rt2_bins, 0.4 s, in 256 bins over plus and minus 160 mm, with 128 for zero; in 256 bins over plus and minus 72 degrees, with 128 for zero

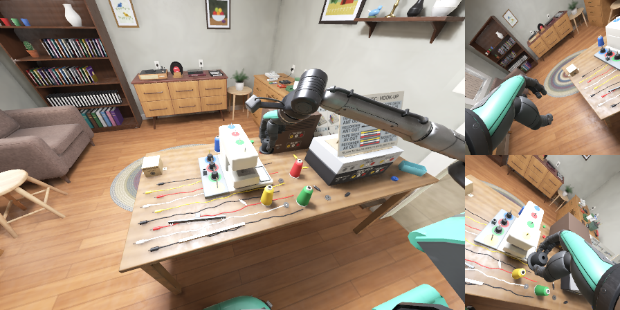R 459 -240 366, 1 0 -100, 99 -14 1, 26, tips 16 26 124, 24 66 126, 6 68 125, -10 43 56, -22 42 51. L 318 403 544, 13 -1 -99, -99 0 -13, 44, tips 15 -17 124, 24 -76 125, 6 -76 125, -10 -40 66, -22 -39 59. Base. Head -15 38. Camera 102 -22 657, 73 -21 -65, -27 -96 1

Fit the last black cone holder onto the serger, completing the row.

0 128 128 128 128 128 128 223 128 128 128 128 128 128 128 128 128 128 128 128 128 128 128 128 128 128 128 128 128 138 128 128 128 128 128 128 128 128 128 128 128 128 128 128 128 126 135 128 128 128
